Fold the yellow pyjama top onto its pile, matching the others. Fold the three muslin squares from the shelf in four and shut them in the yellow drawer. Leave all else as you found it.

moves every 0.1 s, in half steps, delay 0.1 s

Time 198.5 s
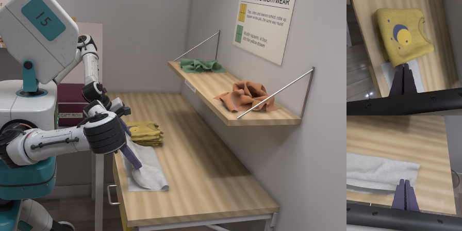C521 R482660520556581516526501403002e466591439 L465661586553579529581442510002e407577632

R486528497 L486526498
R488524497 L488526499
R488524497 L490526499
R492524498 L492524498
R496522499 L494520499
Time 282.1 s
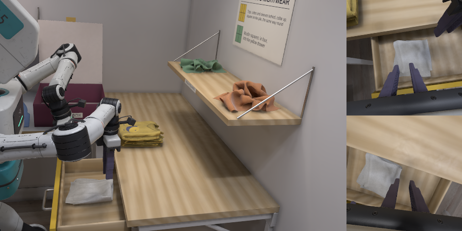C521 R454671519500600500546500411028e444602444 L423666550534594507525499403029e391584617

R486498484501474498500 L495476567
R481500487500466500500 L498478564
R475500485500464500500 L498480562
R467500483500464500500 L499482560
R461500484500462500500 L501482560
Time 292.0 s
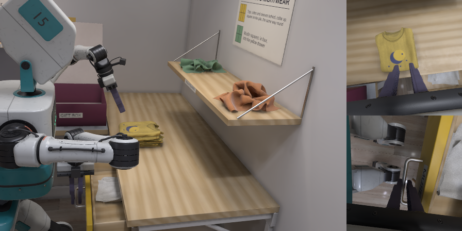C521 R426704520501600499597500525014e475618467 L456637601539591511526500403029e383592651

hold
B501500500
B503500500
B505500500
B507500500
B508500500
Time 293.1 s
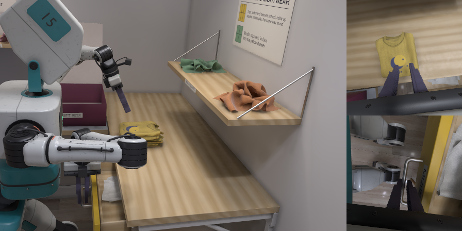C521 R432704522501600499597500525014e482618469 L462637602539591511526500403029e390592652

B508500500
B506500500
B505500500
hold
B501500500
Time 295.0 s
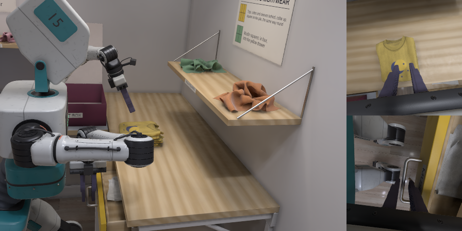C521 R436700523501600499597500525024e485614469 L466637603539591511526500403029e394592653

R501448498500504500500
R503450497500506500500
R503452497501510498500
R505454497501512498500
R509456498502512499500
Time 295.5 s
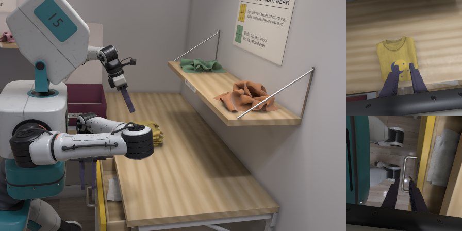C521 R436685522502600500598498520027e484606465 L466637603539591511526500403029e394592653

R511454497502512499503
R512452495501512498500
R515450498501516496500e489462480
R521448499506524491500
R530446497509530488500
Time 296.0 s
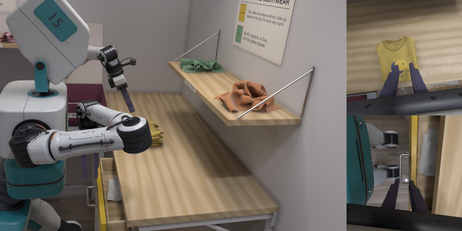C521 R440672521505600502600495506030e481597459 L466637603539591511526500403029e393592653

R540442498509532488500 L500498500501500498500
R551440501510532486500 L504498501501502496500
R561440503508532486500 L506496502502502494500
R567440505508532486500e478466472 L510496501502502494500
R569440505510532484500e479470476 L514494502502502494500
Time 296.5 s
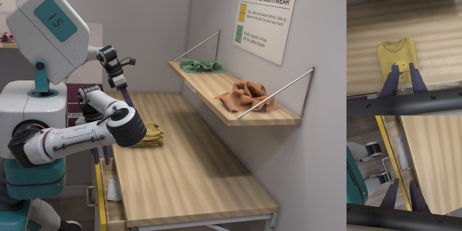C521 R451658521517598507596485478030e477590451 L466636603542590511525500403029e393592654

R568444507510534484500e484476483 L516490502502502494503
R565450511510534484500 L520488501500502494500
R562454514512530487500 L524488502500502494500
R559458519518524488500 L526486503502502494500
R557462521521522489500 L528484503502502494500
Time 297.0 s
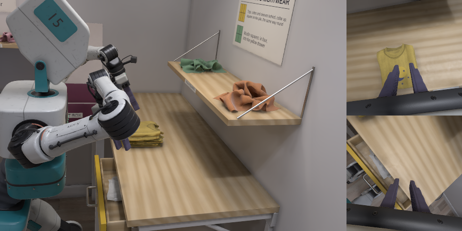C521 R469643524533594510582477448030e473584447 L471634604547588511523500403032e394592653

R554464522523520491500 L530482504502502494500
R555464527521520491500 L532482504502502494500
R555466529521520489500e497494497 L536480503502502494500
R554468532523520490500e496492501 L536480503502502494500
R555468535523520491500 L538480506502502494500
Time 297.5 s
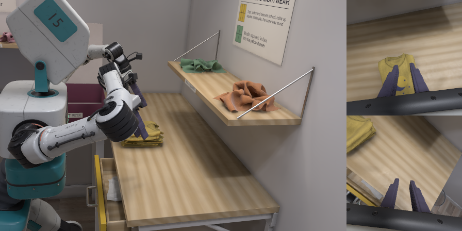C521 R485633531543588520568483429030e472584445 L480629605551585511521500402032e397590652

R554470537523520491500 L540478506502502494500
R553474541521520489500 L540478504500502494500
R553478543521520489500 L540478504500502492500
R552480545523520491500 L542476505502502492500
R540484535518516492500 L532482504e511488488
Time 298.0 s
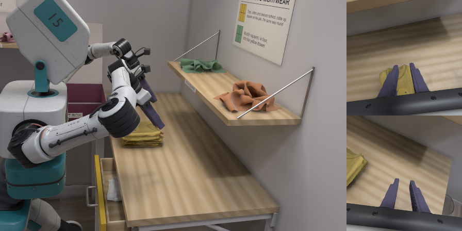C521 R501625543556578529550496413030e474583451 L492623607556582511519500402032e403589649

R518492517 L516492502501500498500
hold
hold
hold
R500498500 L500498500
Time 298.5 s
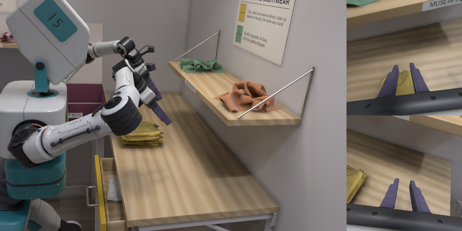C521 R505623546560574530545500411030e474583452 L495621607558581511519500402032e403588648

R500490500e498486499 L500490500e500488500
R500478500e498472499 L500478500e500476500
R500466500e500464500 L498466499e499466502
R500458500e500460500 L498458499e500460500
R500448500e498456499 L500448500e501456498
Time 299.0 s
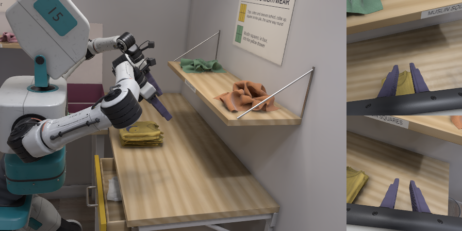C521 R505617546560574530545500411030e474578452 L495615607558581511519500402032e403583648

R498450499e498456499 L500450500e501456498
R498456499e500458500 L500456500e500458500
R500460500e500460500 L500460500e500458500
R502460501e500460500 L500460500e500460500
R500462500e500460500 L501462498e500460500
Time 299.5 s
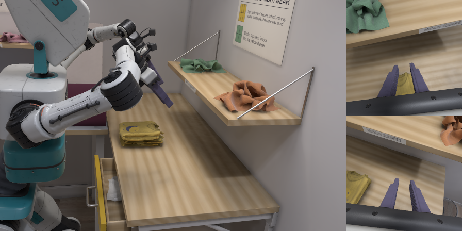C521 R505604546560574530545500411030e473567452 L495602607557581511519500402032e403571648

R500462500e500460500 L500460500e500460500
R500460500e500460500 L500458500e500460500
R500460500e500460500 L500462500e500460500
R500462500e500460500 L500462500e500460500
R500462500e500460500 L500460500e500460500
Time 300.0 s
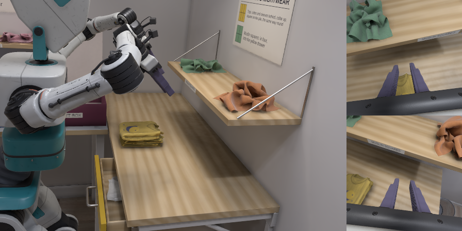C521 R505592546560574530545500411030e473553452 L495590607558581511519500402032e403558648

R500458500e500460500 L500458500e500460500
R500460500e500462500 L500462500e500462500
R500464500e500464500 L500464500e500462500
R500466500e500464500 L500464500e500462500
R500464500e500462500 L500464500e500462500
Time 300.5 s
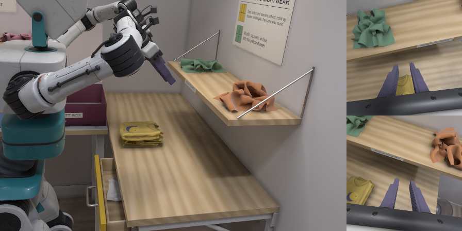C521 R505582546560574530545500411030e473543452 L495579607558581511519500402032e403547648

R500468500e502464499 L500468500e499464502
R500478500e502470499 L500478500e499470504
R500490500 L500490500
hold
hold
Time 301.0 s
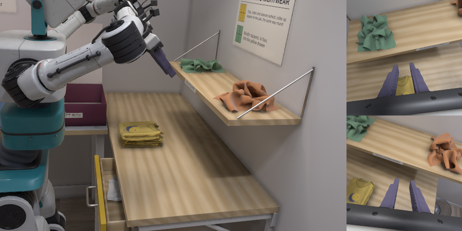C521 R504577546560574530545500411030e474537452 L495575607558581511519500402032e403541648

hold
R500498500
hold
B500500508
B500500524
L499500504 B500500542
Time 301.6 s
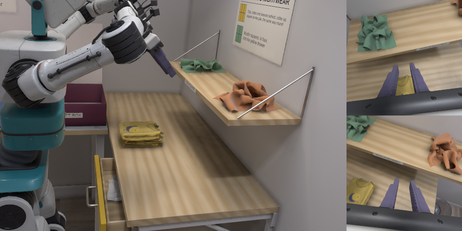C521 R504577548559574531547500412030e476537455 L494574609557581512520500402032e399541649

R499500504 B500500554
R499500504 B500500557
L498500499 B500500550
B500500536
B500500518
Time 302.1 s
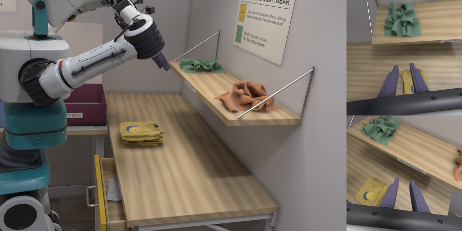C521 R497577572552574542563500422030e486537474 L475575629554581523538500408032e375542650

L504500497
R502498496
hold
hold
hold
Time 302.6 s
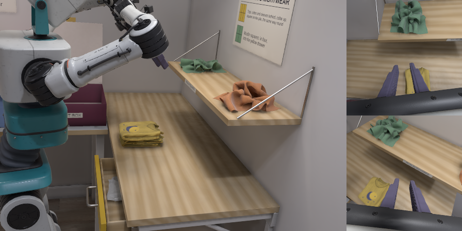C521 R496577573551574543564500423030e487537474 L473575630554581524540500408032e374541650

hold
hold
E503495
E516474
E533445
E547422
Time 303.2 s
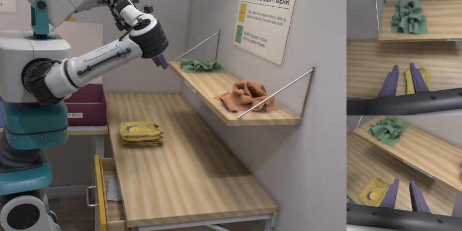C521 R496577573551574543564500423030e487537474 L473575631554581524540500408032e374541650

E550418
E538438
hold
hold
hold
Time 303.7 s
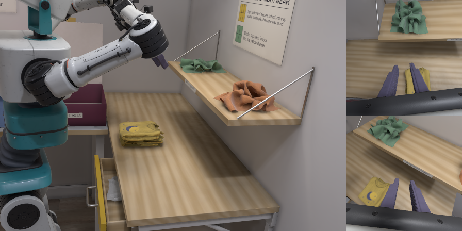C521 R496577573551574543564500423030e487537474 L473575630554581524540500408032e374541650

hold
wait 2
R502500507 L505500504
R517500544500502500500 L534500525
R531500583 L567502545500502500500
R539502598500504500500 L579504556500504500500
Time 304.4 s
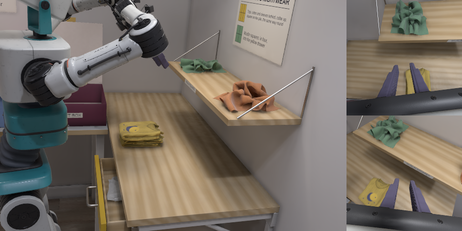C521 R498577580552574542563500423030e486537483 L478574634554581523540500408032e379542650

R539502595 L574502552500504500497
R535498587501504498500 L568498547
R533498580 L564498543503502497500
R533500574501504498500 L561500540503504497500
R533500569 L556502536
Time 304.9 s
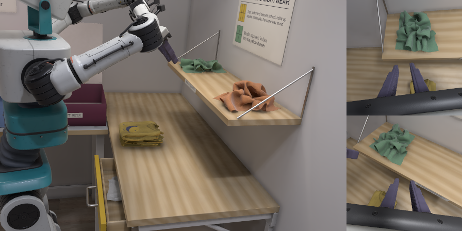C521 R508577604553575540561500420030e481539505 L497575647554581522537500407029e392544646

R531498559501504498500 L550502531500502497500e537500482
R530498550501504498497 L546500527500502497500
R527498542 L540500522501502498500
R528502535501502498500 L535504518501504498500
R527506527501502498497 L532508512501502498497
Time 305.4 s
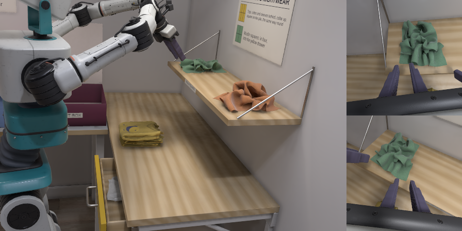C521 R516577618554575538558500419030e473543520 L510576655555581520534500406029e402545641

R526512522 L528514511
R525524517 L525524508
R522534514 L520532507
R519538514 L516538506
R518538510 L512536505
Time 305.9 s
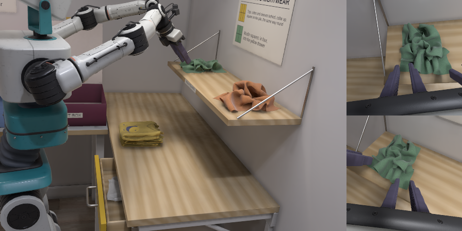C521 R522583623554575538557500418027e471549526 L516582658555581520534500406026e407548639

R509524505 L506524502
hold
hold
hold
R501500498
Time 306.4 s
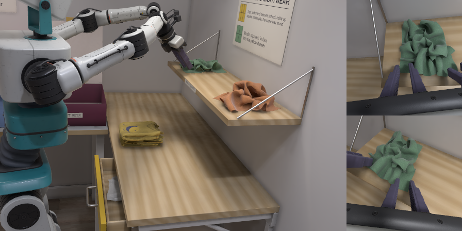C521 R524587624555574538558500418027e472550526 L517586658555581520534500406026e407550640

hold
R502500501 L501500498
R503502503 L503504500
R506506505 L507510501
R508508507 L511512502
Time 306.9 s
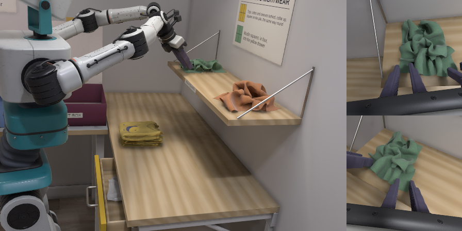C521 R525587625555574538557500418027e471551527 L518587658556581520534500406026e408550639

R508510507500502500500 L511512502
R508508507 L510512501
R508506507 L510510501
R505504504 L506506502
hold
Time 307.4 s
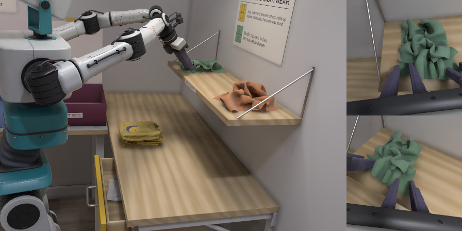C521 R527589626555575538557500418027e469553530 L520590659555581520534500406026e410552638

R501500498501500498500 L500500500
hold
hold
hold
hold
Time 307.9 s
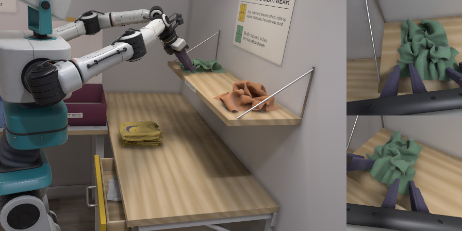C521 R527590626555574538557500418027e470553529 L521590659555581520534500406026e410552638

hold
R499502502 L500504500
R499508502 L500508500
R500512500 L499512502
R501512498 L500512500
R501510498 L500512500499500502500
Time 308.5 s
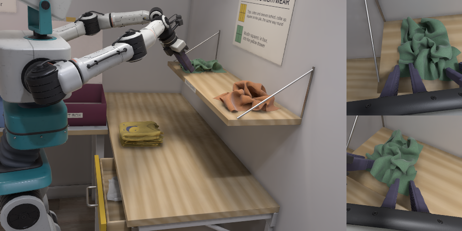C521 R527591626556574538557500418027e470553529 L521591659556581520534500406026e410552638

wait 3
L500510500
hold
R500508500
hold
hold
R500508500499500502495 L501510498499500502495
R499508502 L501510496
R498508506500500503490 L502510494500500503490
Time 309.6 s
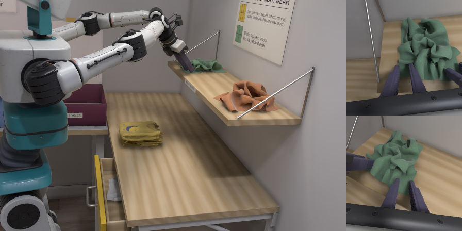C521 R527591626556573539557500418027e471553529 L521591658556580520534500406026e410553639

R496508507500500503490 L502508494500500503490
R493508508499500502490 L502508494499502502490
R493508508 L501508496499502502497
R496508507499500502491 L502510494499500502492
R498508506 L504508493499500502492
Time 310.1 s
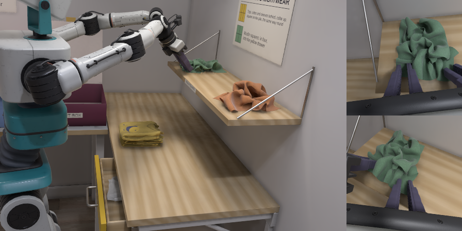C521 R526591628556573538557500417017e469554530 L521591657556580520534500406010e410552638

R496508507500500503491 L504508493499500502495
R495508509500500503495 L502510494
L502508494
hold
hold
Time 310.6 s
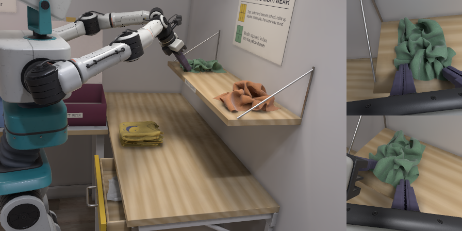C521 R525591629555574539557501417002e468554531 L521591656556580520534499406000e410552638

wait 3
L500508503
L495508512
L490508520
L489508525
L490506523
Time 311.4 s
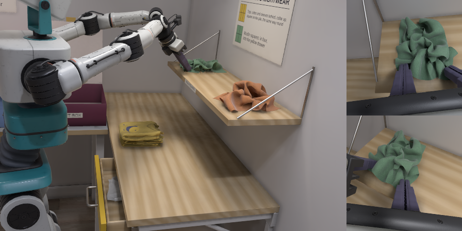C521 R525591629555574539557501417002e468554531 L521591658556580520534499406000e410553639

L490506523
L491506519
hold
hold
hold
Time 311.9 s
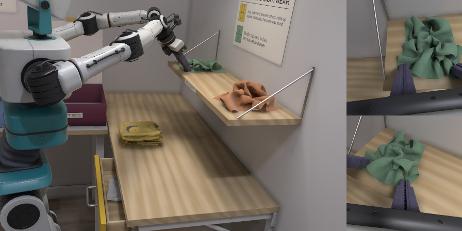C521 R525591629556574538556501417002e467554532 L518591662556581520534499406000e408553640

hold
L502494501
L502488501500500503512
L502488501
L500494500500500500524
L501498498
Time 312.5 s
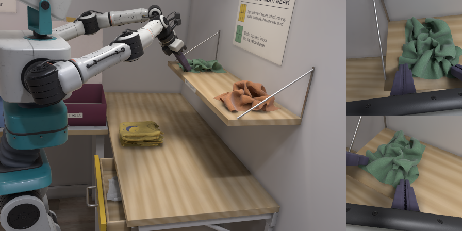C521 R525591629556574538556501417002e467554532 L518589662555581519534500406010e409552639

L503500497500500500524
R499510502 L502502494
L502502494
hold
hold
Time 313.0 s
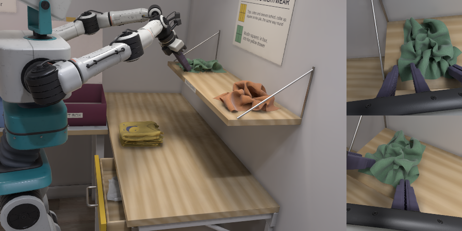C521 R525591629556574538556500417002e468554532 L519589661555581520534500406034e409552639

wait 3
L502502501
hold
hold
L500504497
L498504496502500501500
L497504495503500500500
L498504493
L498504493
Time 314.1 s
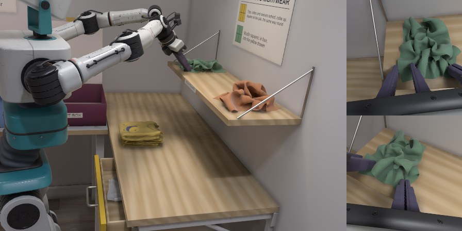C521 R525591629556574539556500417002e468554531 L518589660555581520534501406034e408552639

L498502493502500501500
hold
hold
hold
L500504500
L500508500
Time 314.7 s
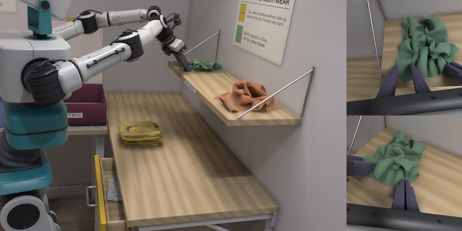C521 R525591629556574538556500417002e468554531 L518590658555581521534502406034e408552640

L502512501
L502514501
L502510501
hold
L502510501
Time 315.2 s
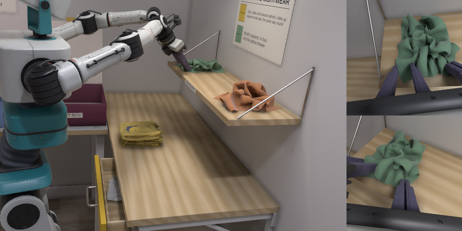C521 R525591629556573539556500417002e468554532 L518591658556580521534501406034e407552641

hold
hold
L502512501
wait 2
L501512498500500503492
L503510497
L502510494500500503490
L504512493
L504510495500500500490
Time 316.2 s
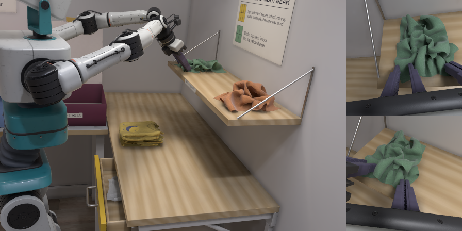C521 R525591629556573539556501417002e468554532 L518591657555581521534502406024e407552640

L504510493
L502510494500500503495
L504512493
L504512493499500502495
L505512491
